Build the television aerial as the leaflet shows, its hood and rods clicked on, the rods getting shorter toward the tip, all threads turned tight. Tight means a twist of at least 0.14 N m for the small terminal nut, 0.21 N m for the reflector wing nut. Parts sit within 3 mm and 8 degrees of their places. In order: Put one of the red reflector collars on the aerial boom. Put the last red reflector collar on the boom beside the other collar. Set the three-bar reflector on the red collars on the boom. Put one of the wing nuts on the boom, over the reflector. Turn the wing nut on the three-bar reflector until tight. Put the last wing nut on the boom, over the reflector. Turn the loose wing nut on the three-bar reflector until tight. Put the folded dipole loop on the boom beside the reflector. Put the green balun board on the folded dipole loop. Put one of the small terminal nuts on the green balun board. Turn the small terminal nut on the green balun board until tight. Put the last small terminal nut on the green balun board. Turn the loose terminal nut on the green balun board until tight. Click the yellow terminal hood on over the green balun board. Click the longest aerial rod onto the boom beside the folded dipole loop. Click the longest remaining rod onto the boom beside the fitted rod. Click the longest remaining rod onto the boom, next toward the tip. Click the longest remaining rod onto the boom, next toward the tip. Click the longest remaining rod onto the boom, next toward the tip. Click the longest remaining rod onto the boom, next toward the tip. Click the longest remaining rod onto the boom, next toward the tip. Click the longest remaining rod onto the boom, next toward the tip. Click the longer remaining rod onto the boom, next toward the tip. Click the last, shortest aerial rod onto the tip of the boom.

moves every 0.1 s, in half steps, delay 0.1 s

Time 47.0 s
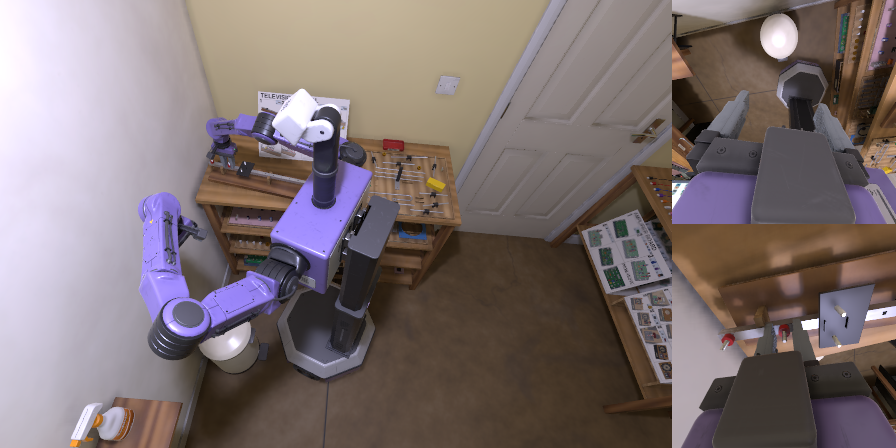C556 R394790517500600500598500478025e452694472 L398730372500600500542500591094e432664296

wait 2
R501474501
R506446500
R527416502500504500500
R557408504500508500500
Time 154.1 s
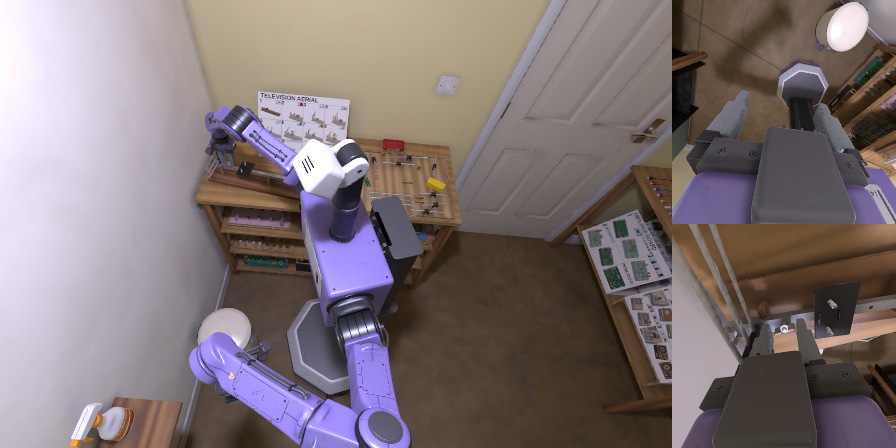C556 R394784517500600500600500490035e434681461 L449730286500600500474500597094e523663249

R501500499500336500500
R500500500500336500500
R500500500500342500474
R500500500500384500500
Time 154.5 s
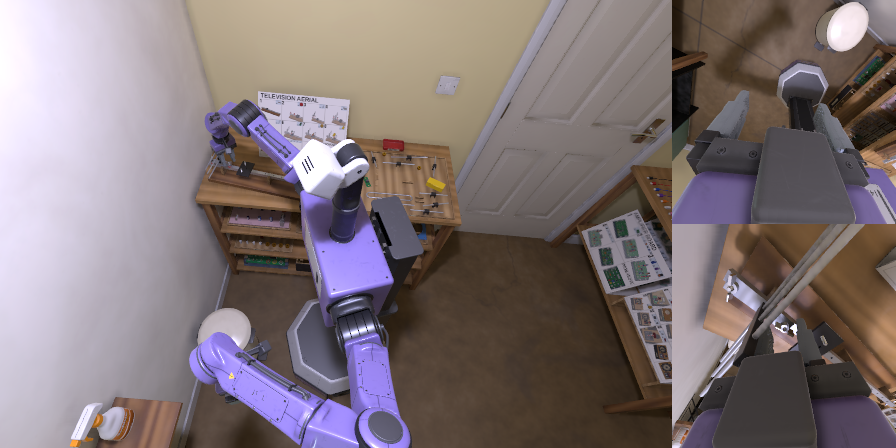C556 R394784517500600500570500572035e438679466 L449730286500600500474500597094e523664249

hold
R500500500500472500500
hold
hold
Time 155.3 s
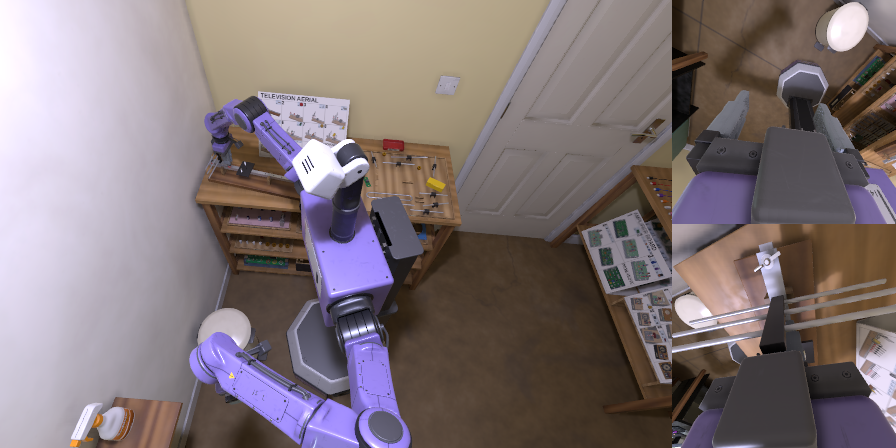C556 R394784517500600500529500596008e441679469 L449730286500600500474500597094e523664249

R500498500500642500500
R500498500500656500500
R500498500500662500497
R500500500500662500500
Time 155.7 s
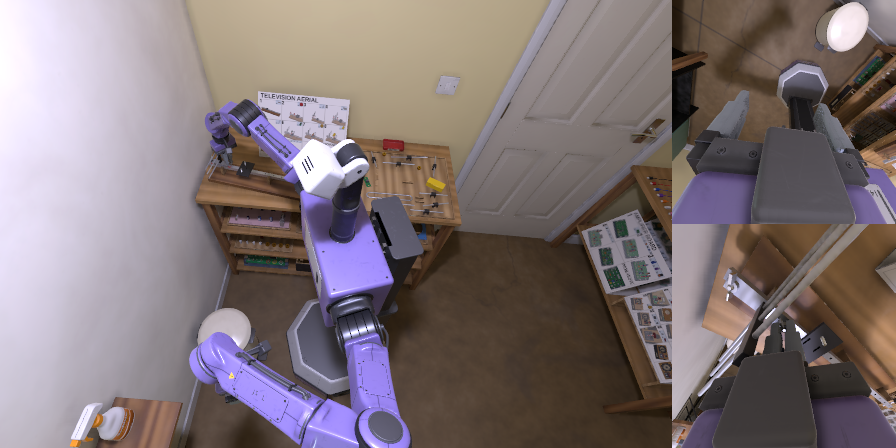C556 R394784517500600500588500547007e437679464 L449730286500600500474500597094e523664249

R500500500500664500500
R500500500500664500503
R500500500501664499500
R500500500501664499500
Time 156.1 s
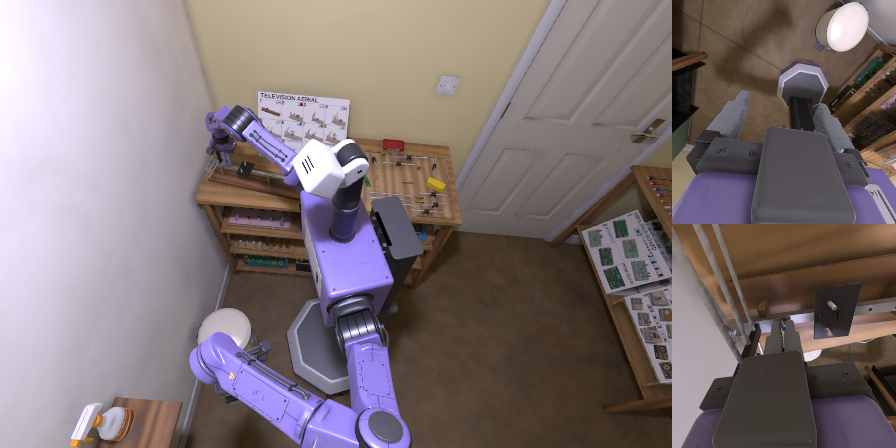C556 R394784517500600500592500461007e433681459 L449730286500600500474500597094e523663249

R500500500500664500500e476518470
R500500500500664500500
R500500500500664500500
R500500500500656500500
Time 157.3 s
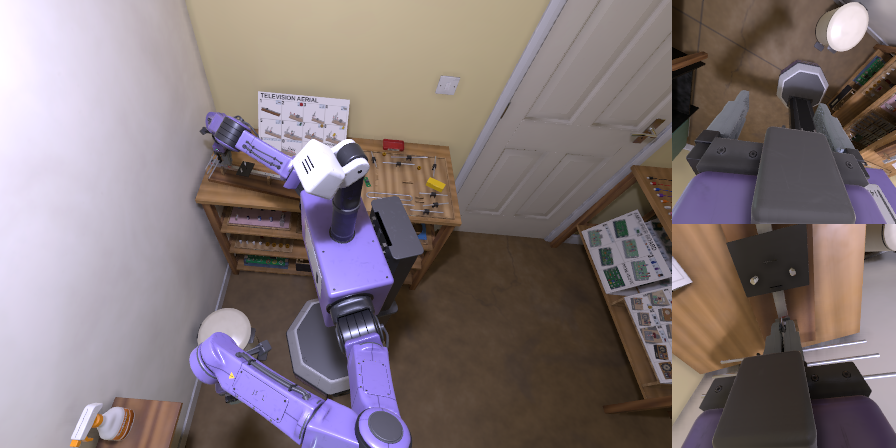C556 R394784517500600500481500402022e428685454 L449730286500600500474500597094e523663249

R500500500500358500500
R501500501500342500500
R500500500500338500500
R500500500500336500500
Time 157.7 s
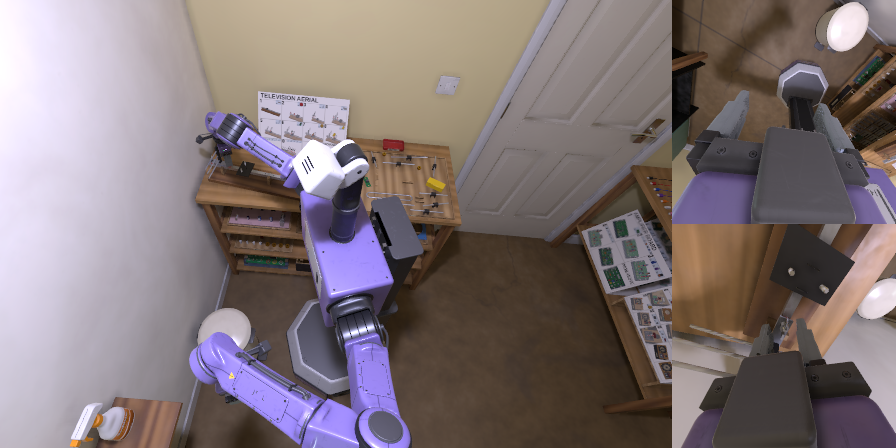C556 R394784517500600500548500412035e429684456 L449730286500600500474500597094e523664249

R500498500500334500500
R501500499500334500500e521484524
R501500499500334500500
R500500500499336501500
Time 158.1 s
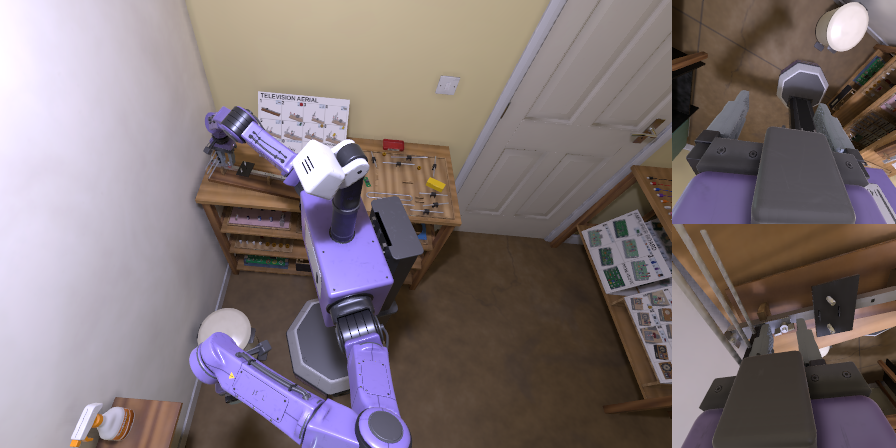C556 R394784517500600500598500482035e433681460 L449730286500600500474500597094e523664249

R500498500499336501500
R500500500500336500500
R500500500500334500500
R500500500500342500474
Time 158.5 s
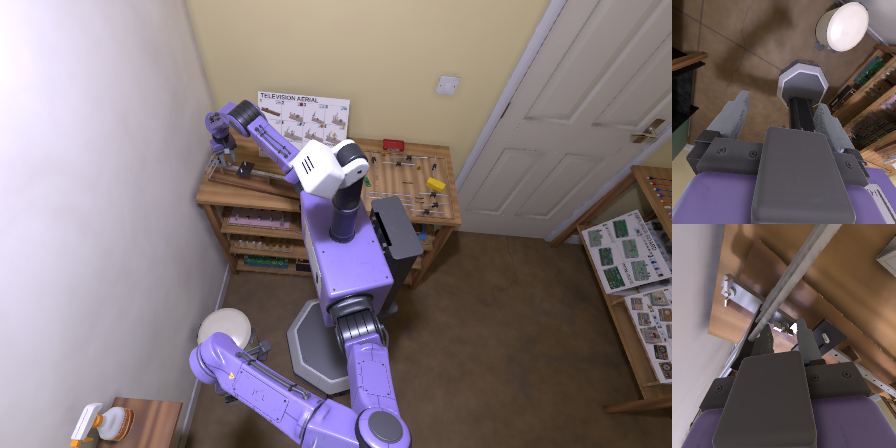C556 R394784517500600500575500566035e437679465 L449730286500600500474500597094e523664249

R500500500500384500500
hold
hold
R500500500500492500500
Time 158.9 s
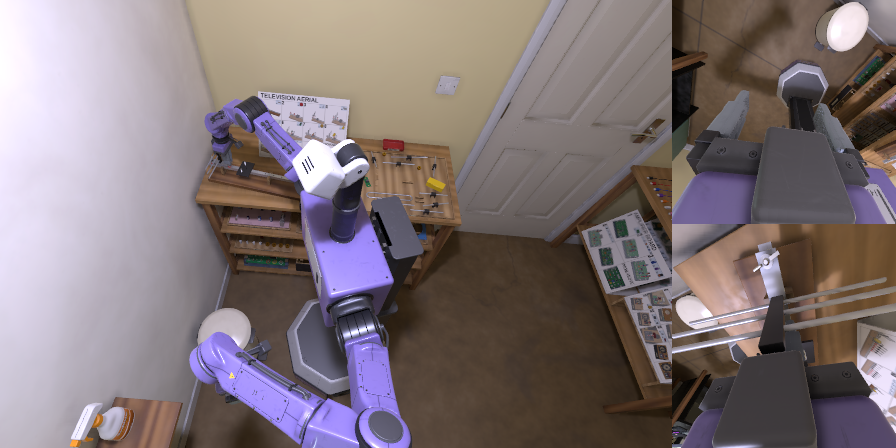C556 R394784517500600500525500597009e441679469 L449730286500600500474500597094e523664249

hold
hold
hold
R501500499500550500500
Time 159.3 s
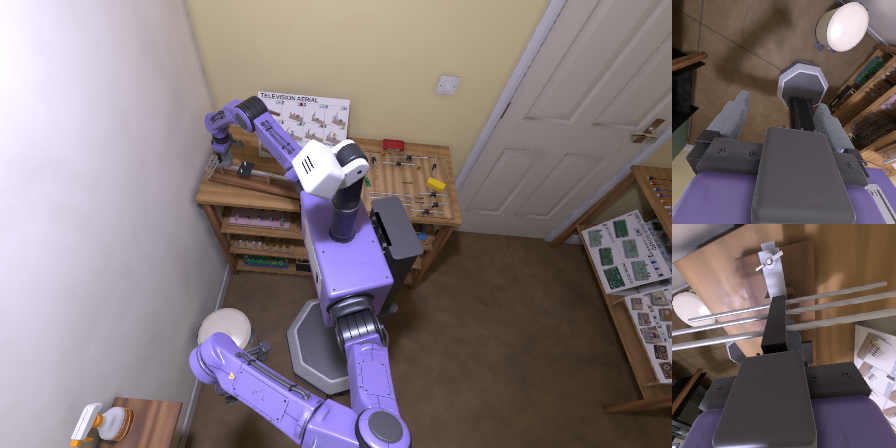C556 R394784517500600500523500597009e442679470 L449730286500600500474500597094e523664249

R501500499500600500500
R500500500500642500500
R499498499500658500500
R500498500500662500497e464512460
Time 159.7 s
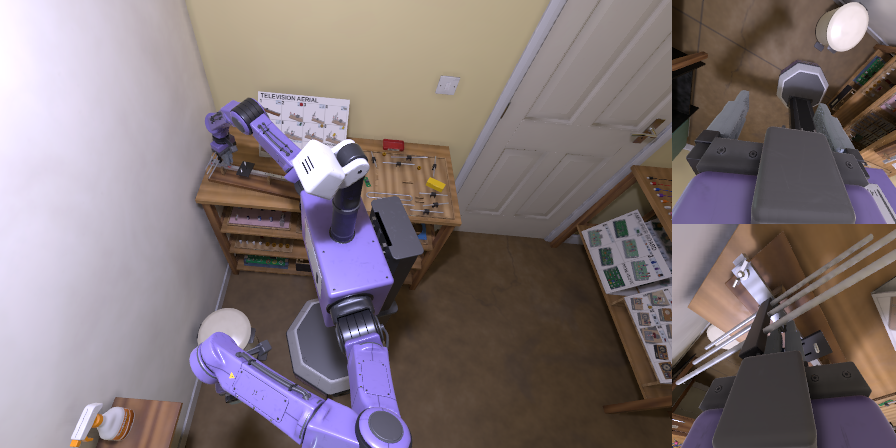C556 R394784517500600500567500574009e439679467 L449730286500600500474500597094e523664249

R500498500500664500500
R500498500500664500500
R500500500501664499504
R500500500501664499500
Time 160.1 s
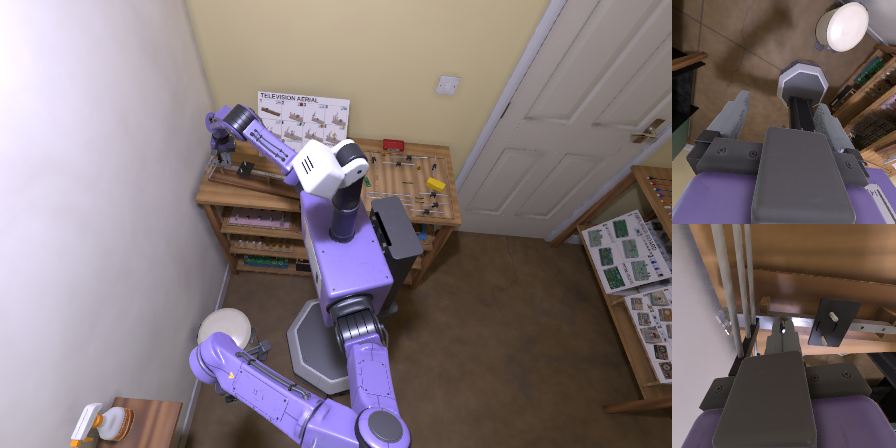C556 R394784517500600500600500495005e434681461 L448730286500600500474500597094e523664249

R500500500501664499500
R500500500500666500497
R500500500500666500500
R500500500500666500504
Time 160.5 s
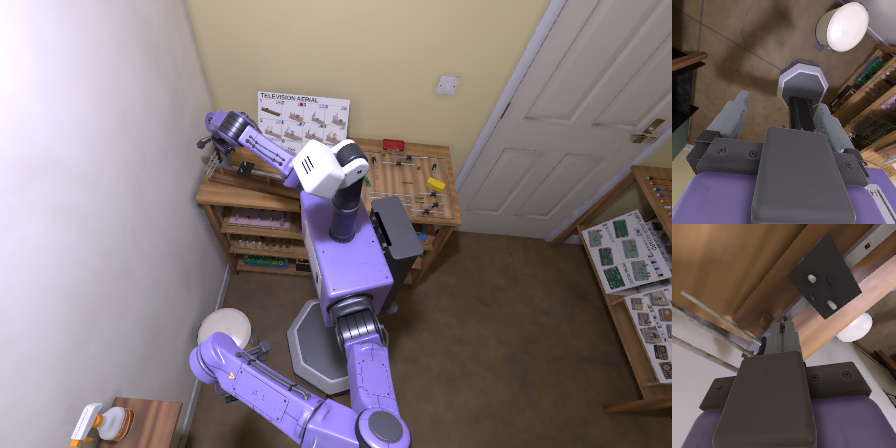C556 R394784517500600500559500419005e431683457 L449730286500600500474500597094e523664249

R500500500500656500500e482518478
R500500500500614500500
R500500500500566500497
hold
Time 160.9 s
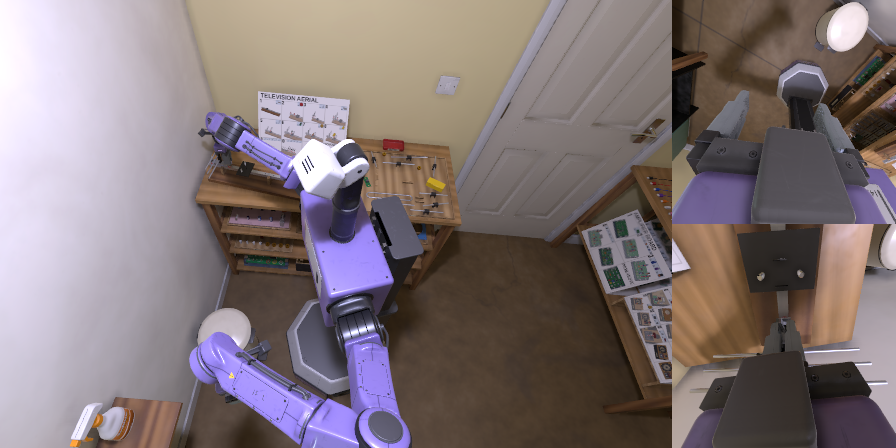C556 R394784517500600500485500401007e428686454 L449730286500600500474500597094e523663249

R500500500500510500504
hold
R500500500500500500500
hold
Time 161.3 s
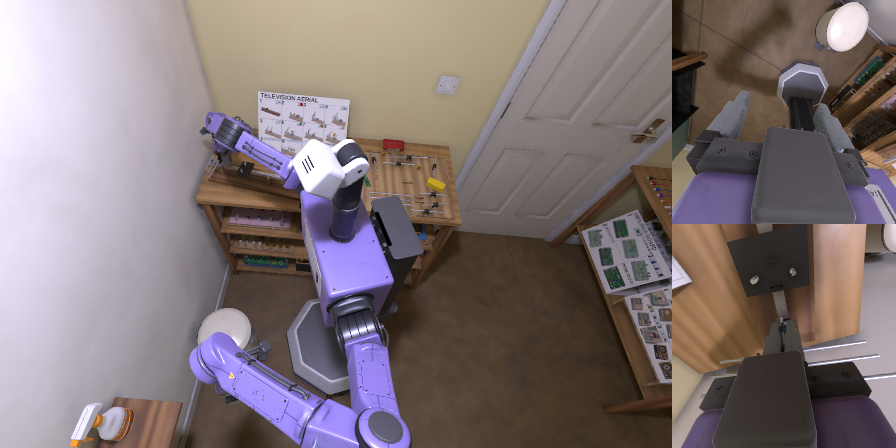C556 R394784517500600500478500402008e428686453 L449730286500600500474500597094e523663249

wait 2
R500500500500450500527
R500500500500400500500
R500500500500358500500
R500498500500342500500e514486517
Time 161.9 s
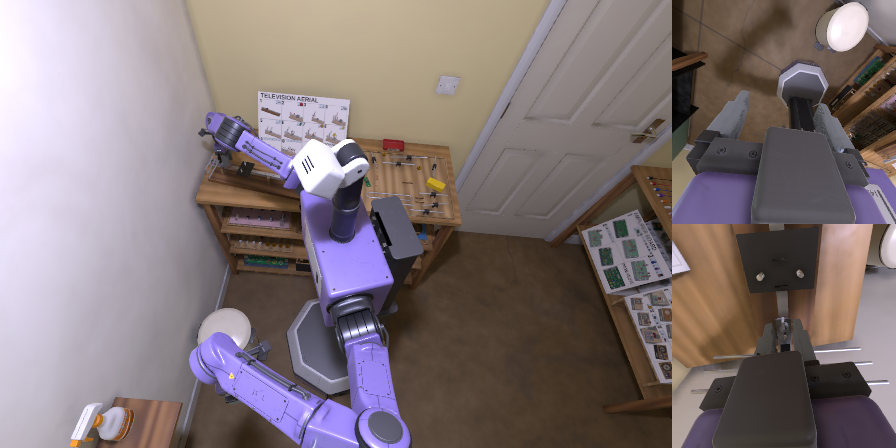C556 R394784517500600500498500400035e428685454 L449730286500600500474500597094e523663249

R503500500500338500500
R501500499500336500500
R500500500500334500500
R500500500499334501500
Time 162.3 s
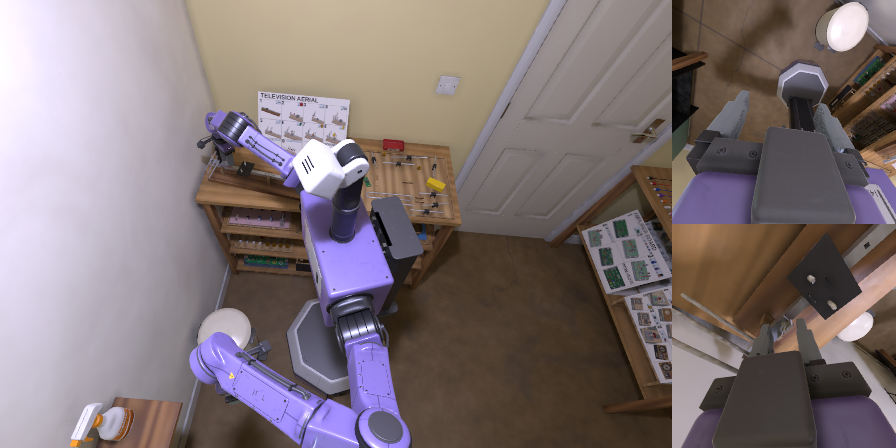C556 R394784517500600500574500433035e431683457 L449730286500600500474500597094e523664249

R500500500499334501500
R500500500499336501500e524486527
R500498500500336500500
R500498500500336500500
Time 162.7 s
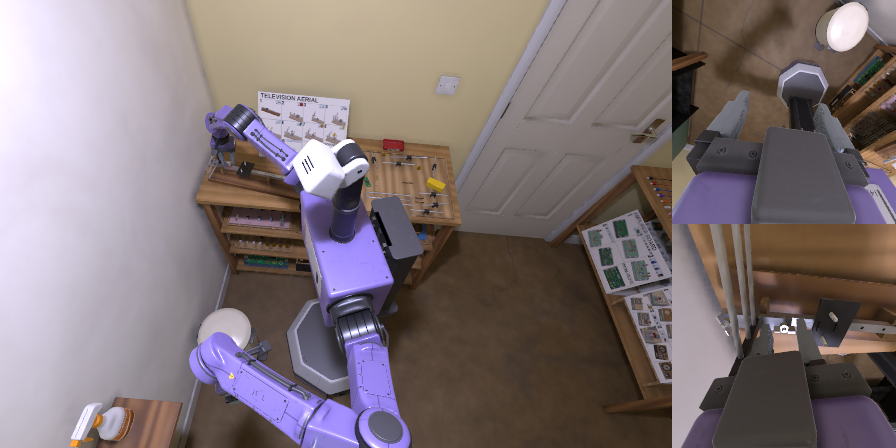C556 R394784517500600500596500528035e435680463 L449730286500600500474500597094e523663249

R499498499500334500500
R500500500500342500474
R500500500500384500500
R500500500500434500500
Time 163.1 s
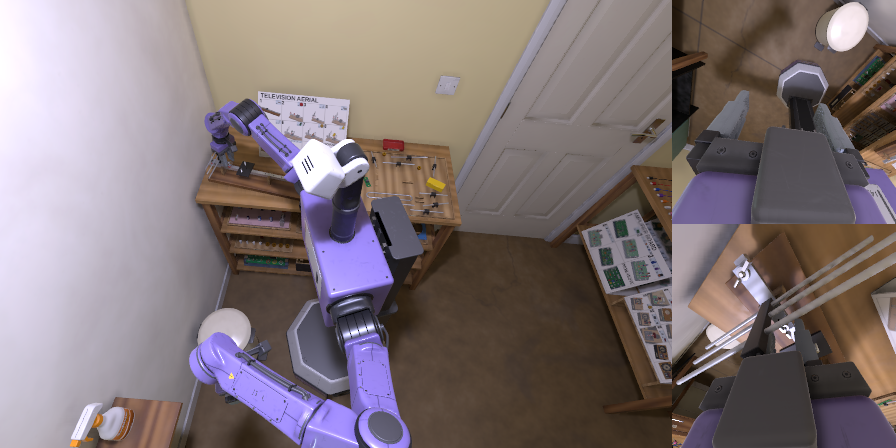C556 R394784517500600500540500592009e440679468 L449730286500600500474500597094e523663249

hold
hold
hold
hold
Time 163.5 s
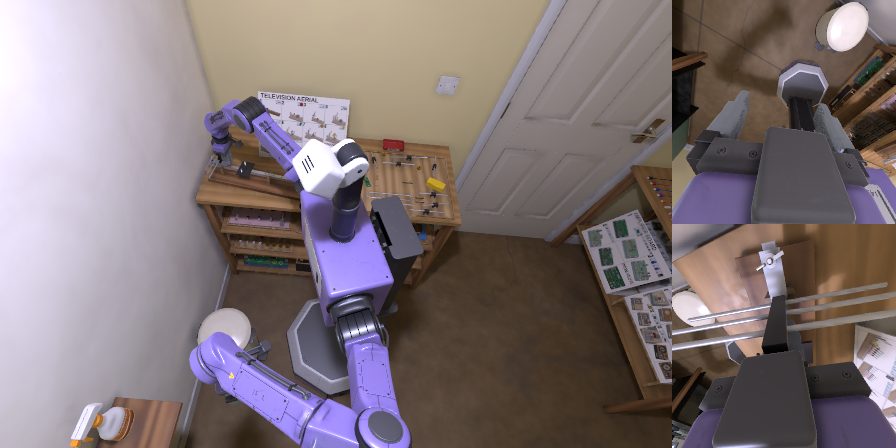C556 R394784517500600500522500598009e440679469 L449730286500600500474500597094e523663249

hold
R501500501500544500500
R500500500500588500500
R500500500500624500500
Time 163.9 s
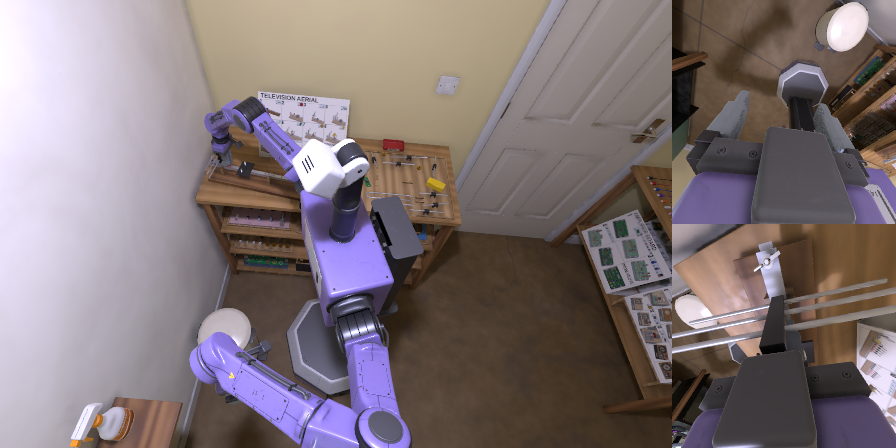C556 R394784517500600500538500592009e440679468 L449730286500600500474500597094e523663249

R500500500500638500500
R500500500500642500497
R500500500500644500500
R500500500500644500504
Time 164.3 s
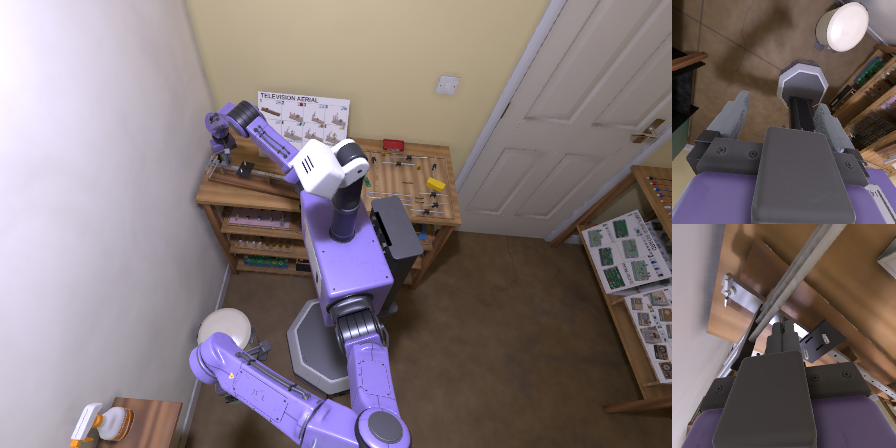C556 R394784517500600500587500550005e437680464 L449730286500600500474500597094e523663249

R500500500501646499500
R500500500501646499500
R500500500501646499500
R500500500500644500500e478518471
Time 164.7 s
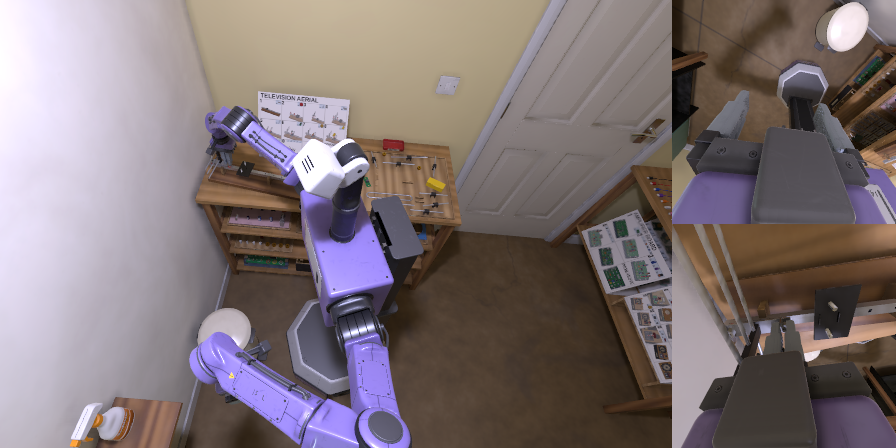C556 R394784517500600500596500473008e433681460 L449730286500600500474500597094e523663249

R500500500500644500500
R500500500500644500500
R500500500500646500500
R500498500501646499500
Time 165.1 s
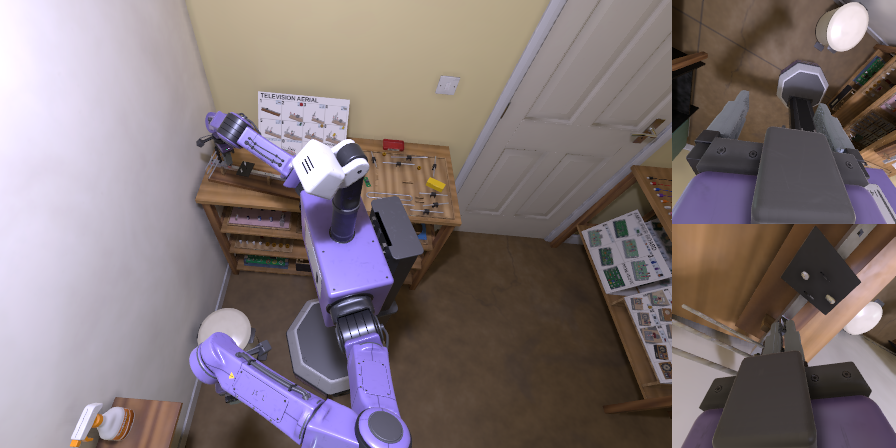C556 R394784517500600499541499409008e429685455 L449730286500600500474500597094e523664249

R500500500501638499500
R500500500501602499500
hold
hold
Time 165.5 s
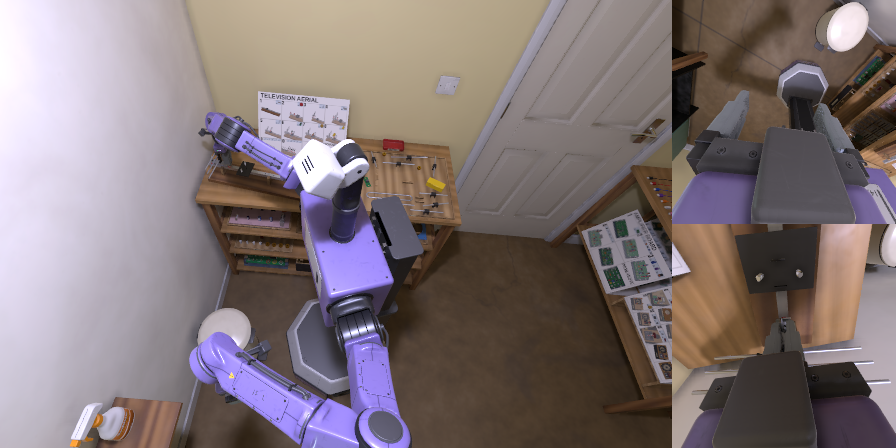C556 R394784517500600500483500401008e428686454 L449730286500600500474500597094e523664249

hold
R500500500500502500500
hold
hold
R500500500500450500527
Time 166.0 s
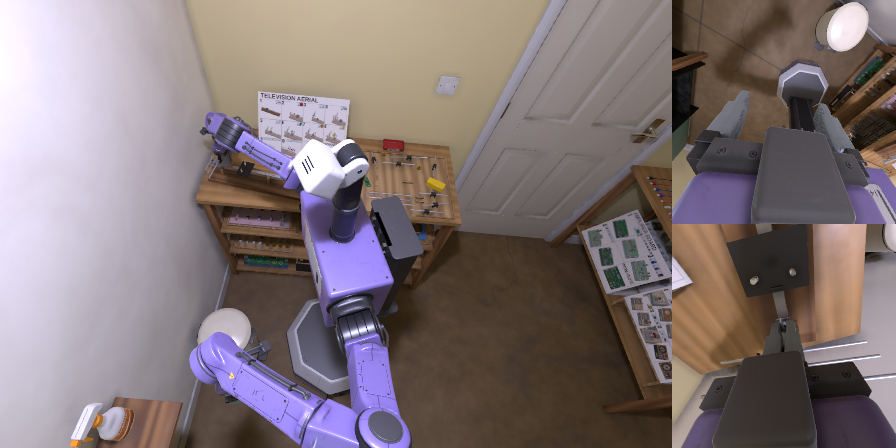C556 R394784517500600500477500403008e428686453 L449730286500600500474500597094e523664249

R500500500500400500500e507492510
R500500500499358501500
R500500500499342501500
R503500500499338501500e515484519
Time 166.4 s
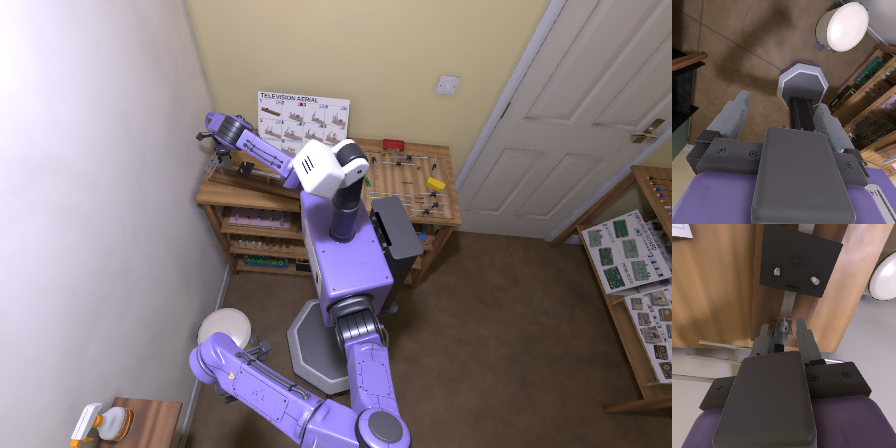C556 R394784517500600500527500404035e429685455 L449730286500600500474500597094e523664249

R500500500500336500500
R500498500500334500500
R500500500500334500500
R500500500500334500500
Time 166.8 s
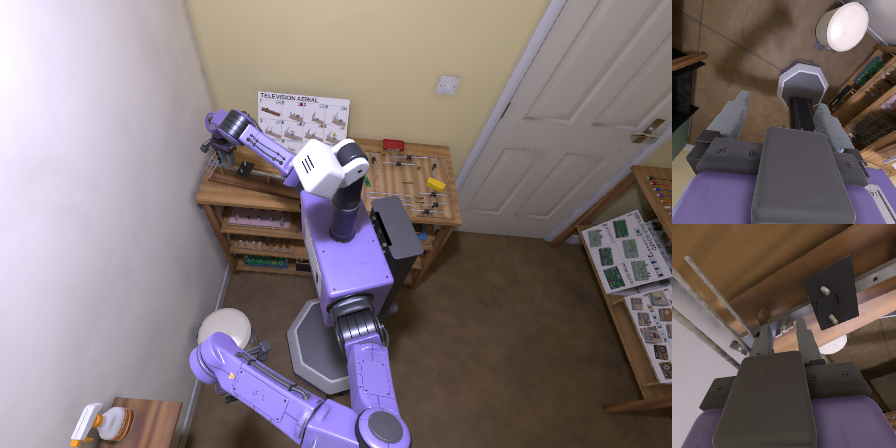C556 R394784517500600500592500461035e431683458 L449730286500600500474500597094e523663249

R500500500499336501500
R500498500499336501500
R500498500499336501500
R500500500500334500500
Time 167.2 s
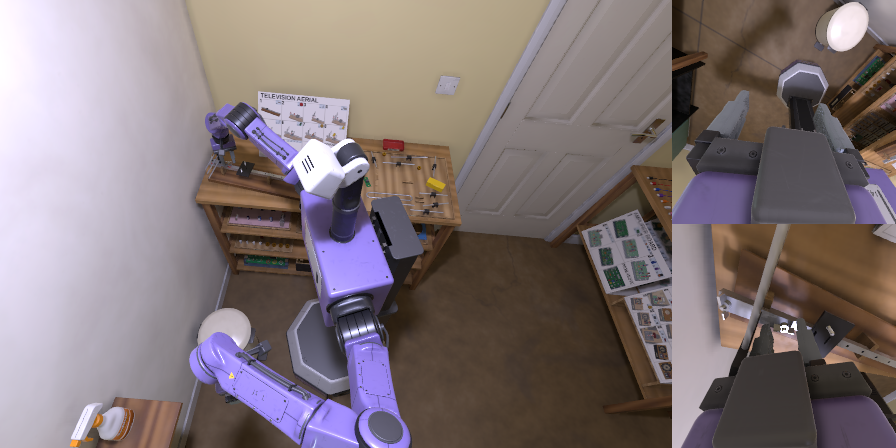C556 R394784517500600499582500557035e437680464 L449730286500600500474500597094e523663249

R500500500501342501474
R500500500500384500500e518496519
R500500500500434500500
hold
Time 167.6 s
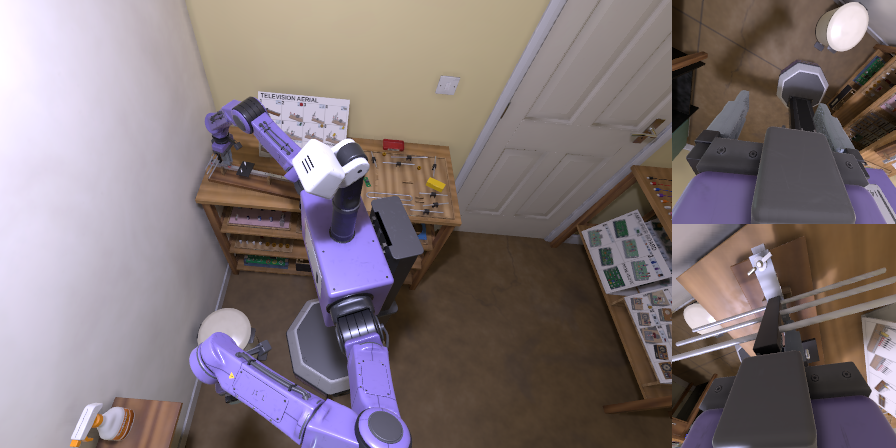C556 R394784517500600500529500596008e440679468 L449730286500600500474500597094e523663249

R500500500500492500500
hold
hold
hold
R501500499500544500500
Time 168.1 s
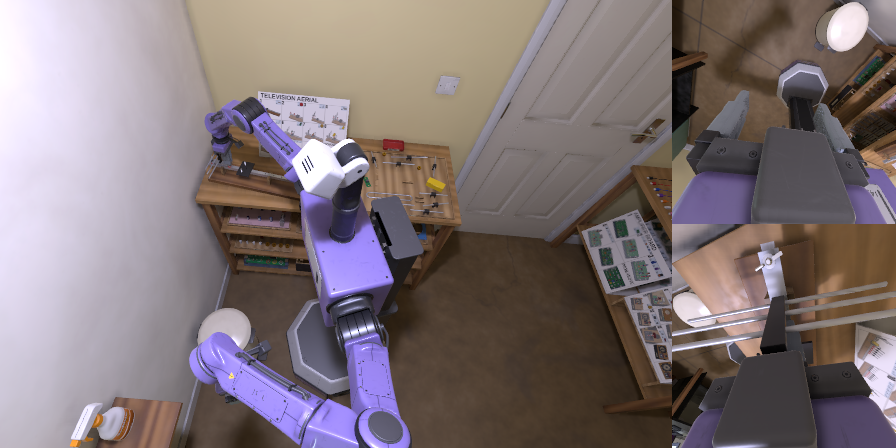C556 R394784517500600500523500597008e440679468 L449730286500600500474500597094e523663249

R501500499500588500500
R499500499500626500500
R500498500500640500500
R500498500500644500497
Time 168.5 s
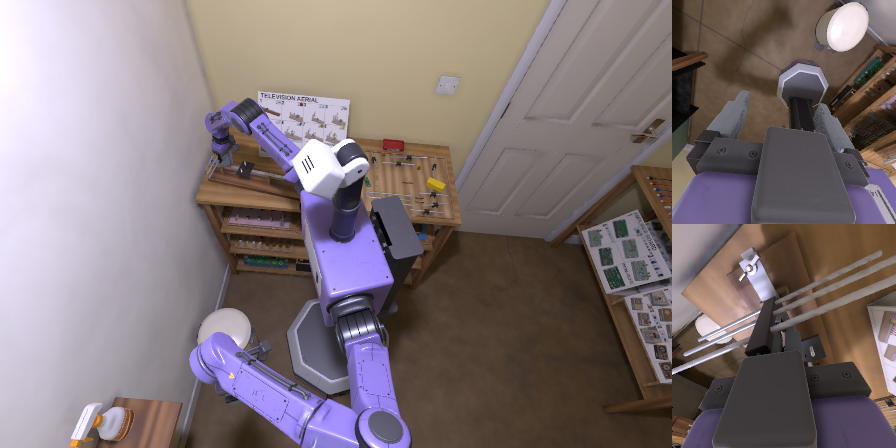C556 R394784517500600500555500584009e438679466 L449730286500600500474500597094e523663249

R500500500500644500500
R500500500501644499504
R500500500501646499500
R500500500500646500500
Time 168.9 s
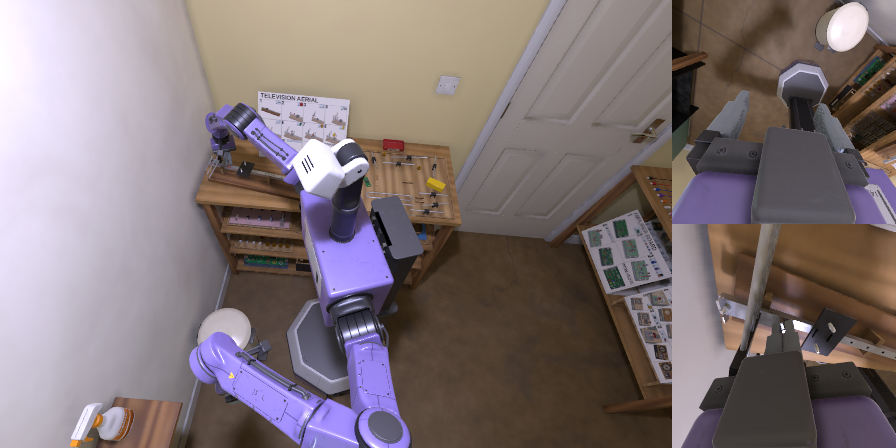C556 R394784517500600500599500511008e433681460 L449730286500600500474500597094e523663249

R500500500500646500497
R500500500500646500500
R500500500500644500500e481518474
R500500500500646500504
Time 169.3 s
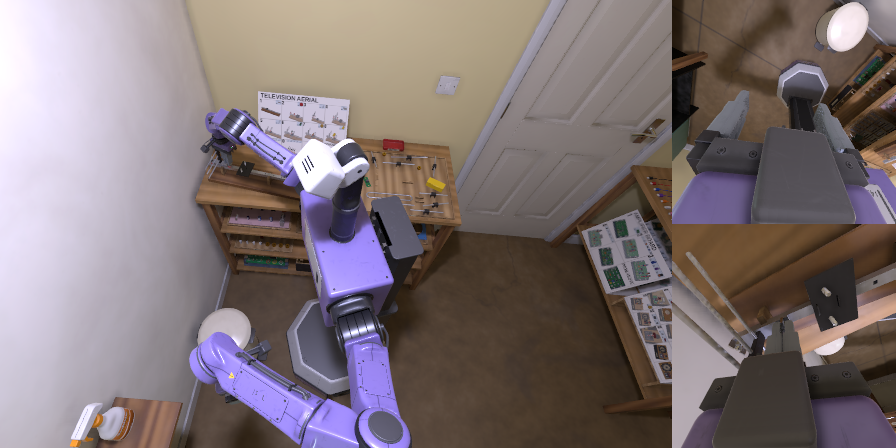C556 R394784517500600500578500437005e430683457 L449730286500600500474500597094e523663249

R500500500500646500500
R500500500500646500500
R500500500500638500497
R500500500501602499500
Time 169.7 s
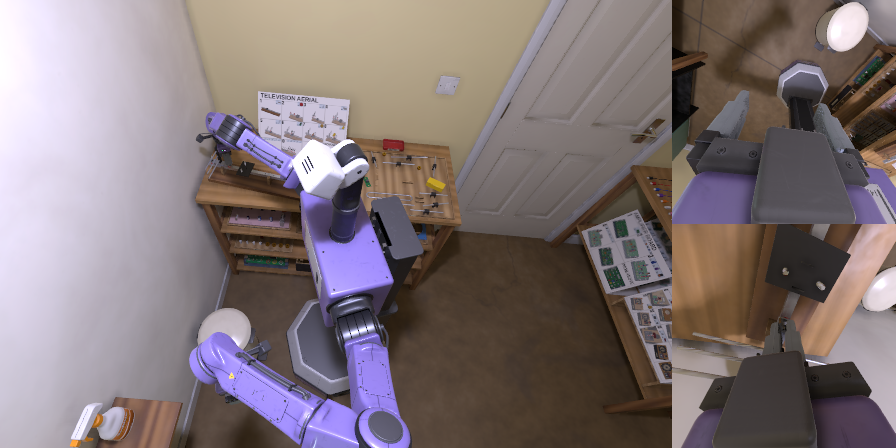C556 R394784517500600500520500402009e429685455 L449730286500600500474500597094e523664249

hold
R500500500501524499503
hold
hold
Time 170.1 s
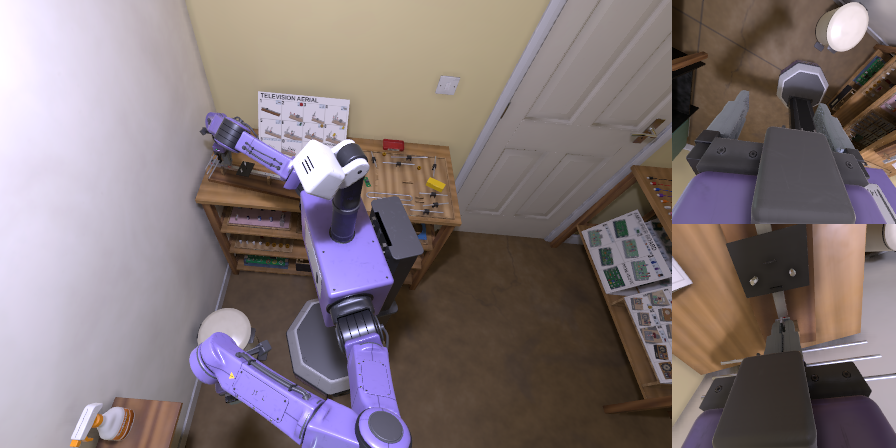C556 R394784517500600500476500403007e428686453 L449730286500600500474500597094e523664249

hold
hold
hold
R500500500500450500528e501498501
R500500500499400501500
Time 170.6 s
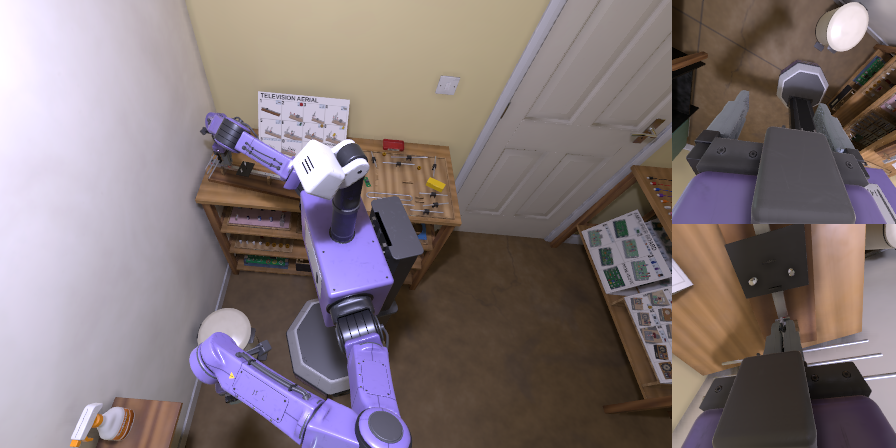C556 R394784517500600500479500402025e428686453 L449730286500600500474500597094e523664249

R500500500499358501500
R500498500499342501500
R500498500500338500500e515484519
R500498500500336500500
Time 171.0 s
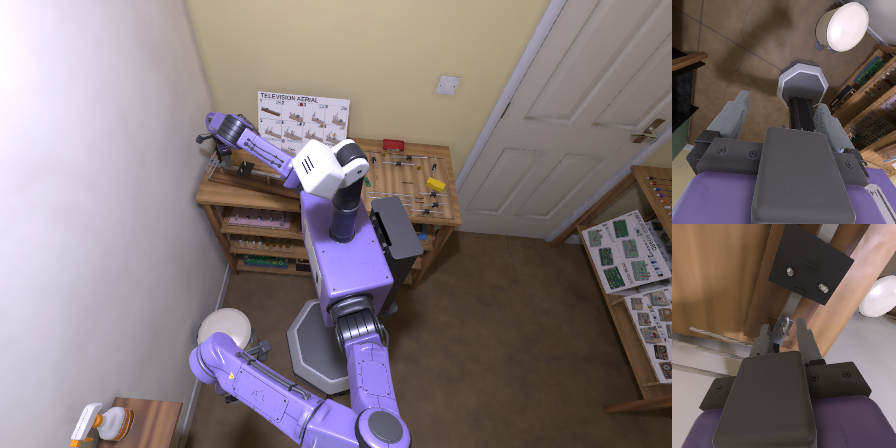C556 R394784517500600500555500417035e430684456 L449730286500600500474500597094e523664249

R500500500500334500500
R500500500500334500500
R500500500500334500500e521486524
R501500499499334501500
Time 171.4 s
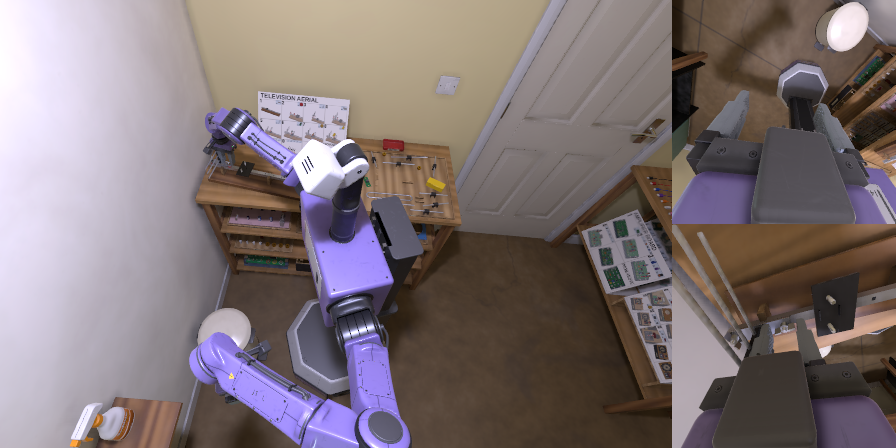C556 R394784517500600500600500491035e433682460 L449730286500600500474500597094e523664249

R501500499499336501500
R500500500499336501500
R500500500500336500500
R500500500500342500474
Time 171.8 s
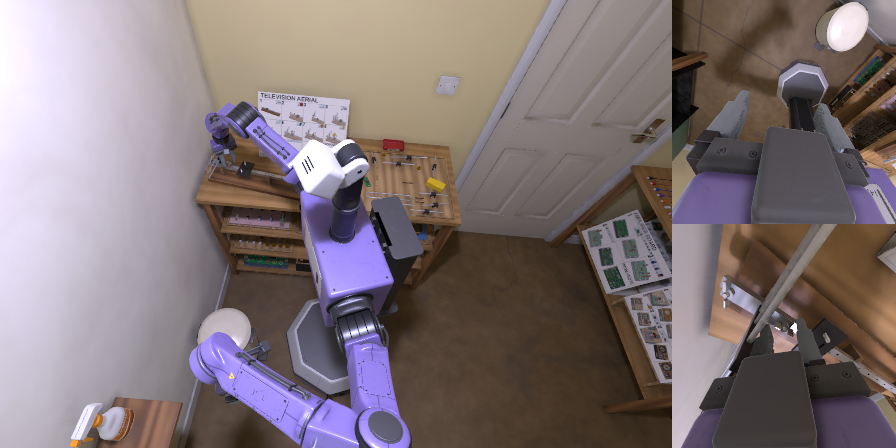C556 R394784517500600499569500572035e437680465 L449730286500600500474500597094e523664249

R500498500501384501500
R500498500500432500500
hold
R500500500500492500500
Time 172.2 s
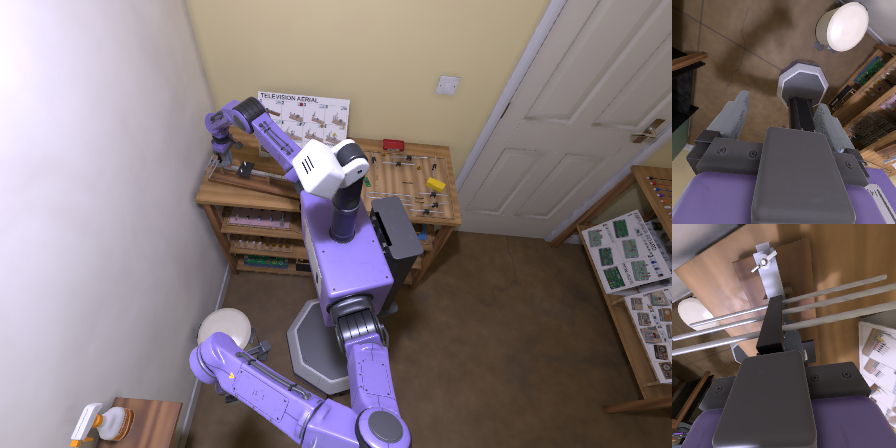C556 R394784517500600500525500597008e440679468 L449730286500600500474500597094e523664249

R500500500
hold
hold
R500500500500546500500
R500500500500590500500
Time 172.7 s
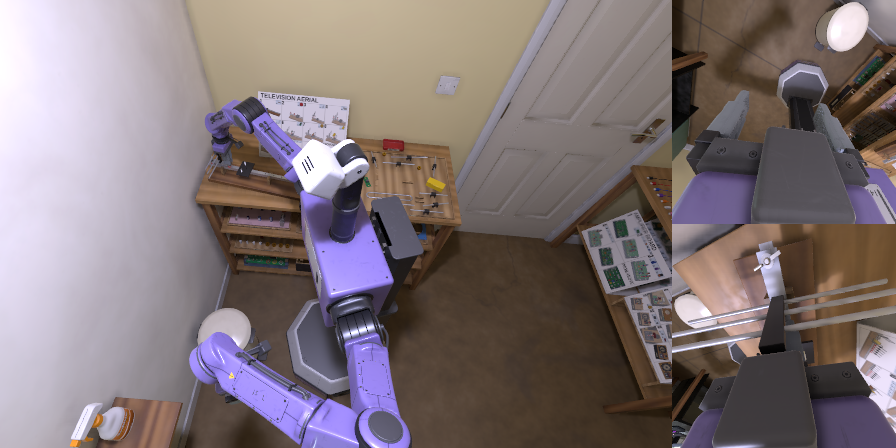C556 R394784517500600500525500597008e440679469 L449730286500600500474500597094e523664249

R500500500500628500500
R500500500500634500500
R500500500500602500497
R500500500500560500500
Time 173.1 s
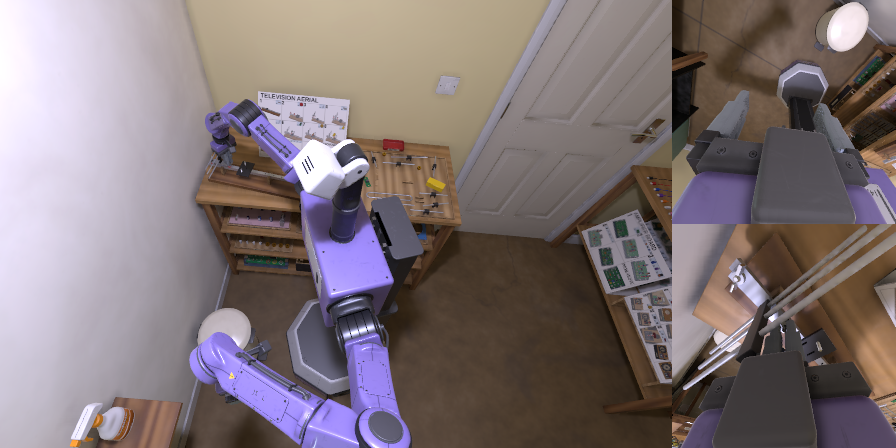C556 R394784517500600500572500570009e437679465 L449730286500600500474500597094e523664249

hold
R500500500500508500504
hold
hold
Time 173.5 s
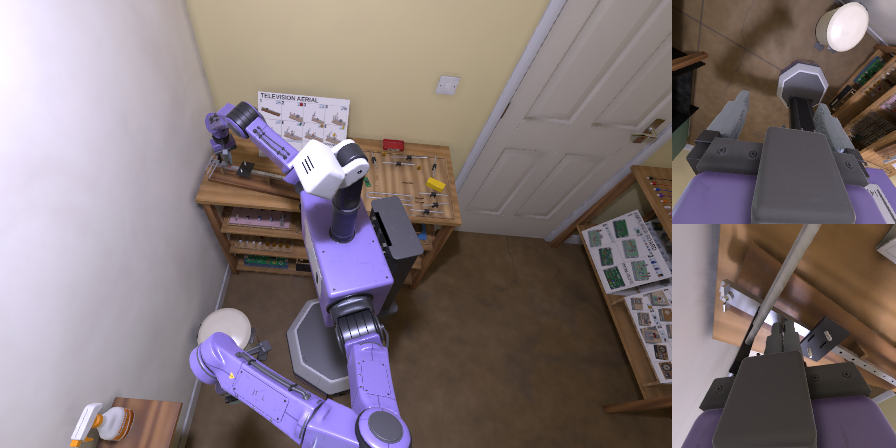C556 R394784517500600500587500549009e436680464 L449730286500600500474500597094e523664249

hold
hold
R500500500500544500500e486506486
R500500500500578500500
R500500500500580500500
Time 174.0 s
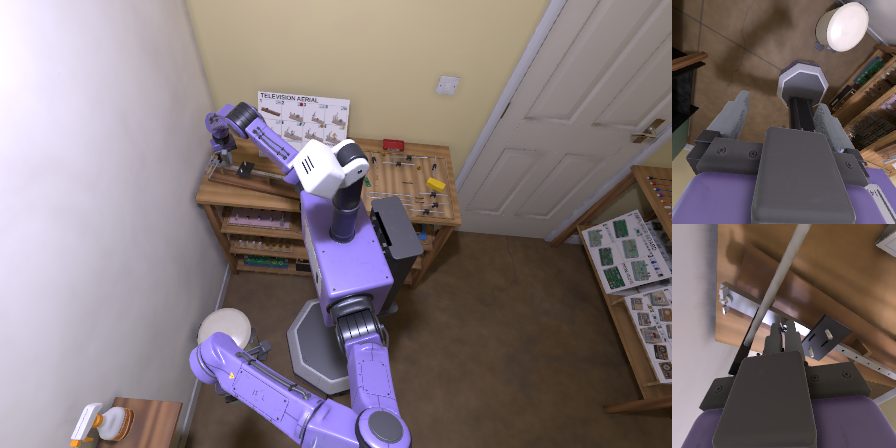C556 R394784517500600500594500534011e435680462 L449730286500600500474500597094e523663249

R500498500500552500497
hold
hold
hold
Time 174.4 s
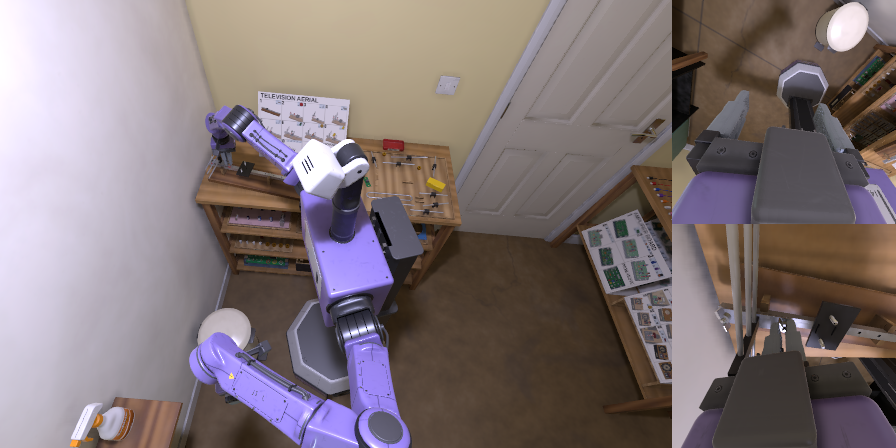C556 R394784517500600500599500513010e434681461 L449730286500600500474500597094e523663249

hold
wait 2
R500498500500516500500
R500498500500526500500
R500498500500526500500
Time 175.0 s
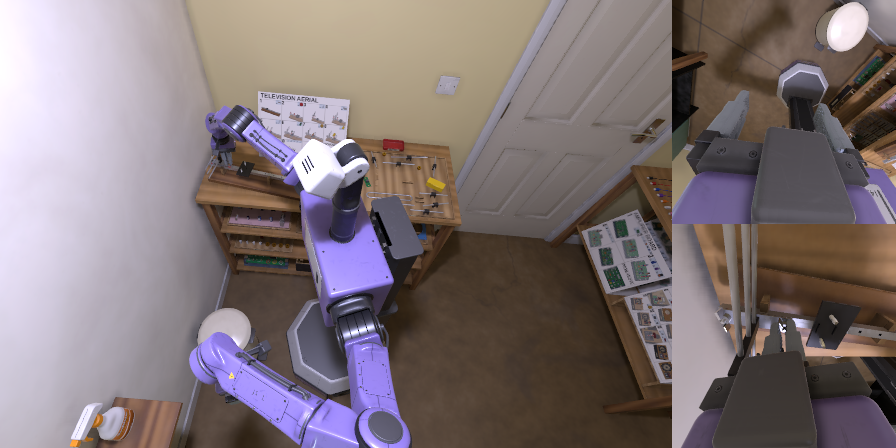C556 R394784517500600500599500510010e434681461 L449730286500600500474500597094e523663249

R500500500500518500500
hold
hold
hold
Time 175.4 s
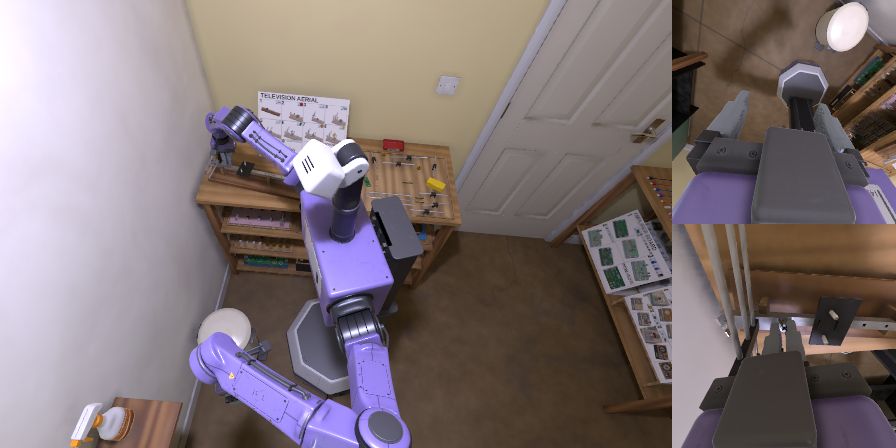C556 R394784517500600500600500502011e433681460 L449730286500600500474500597094e523663249

R501500501500504500509
hold
hold
R500500500
hold
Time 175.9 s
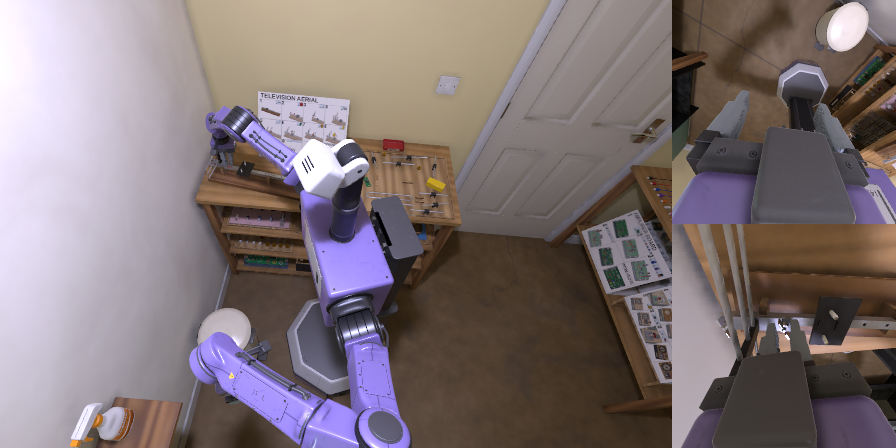C556 R394784517500600500600500500020e433681460 L449730286500600500474500597094e523663249

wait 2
R500472500
R500444500
R500410500
R504390499
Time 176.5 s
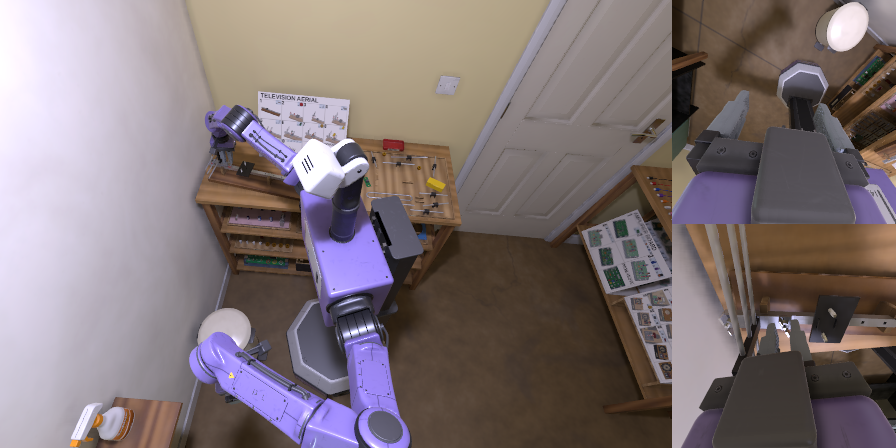C556 R394780517500600500600500500020e434677459 L448730286500600500474500597094e523663249

R513384499
R530394496
R562432493
R594472487
